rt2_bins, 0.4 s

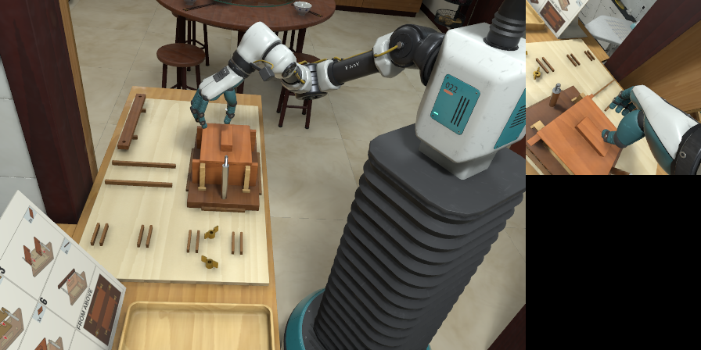R 438 -381 183, -1 -3 -100, 98 -22 -1, 44, tips 15 17 124, 21 77 126, 4 76 125, -13 77 122, -27 79 109. Base. Camera 901 428 777, -48 -61 -63, -83 55 10

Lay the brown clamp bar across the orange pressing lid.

0 127 128 128 128 128 128 139 128 128 128 128 128 128 128 128 128 128 128 128 128 128 128 103 77 155
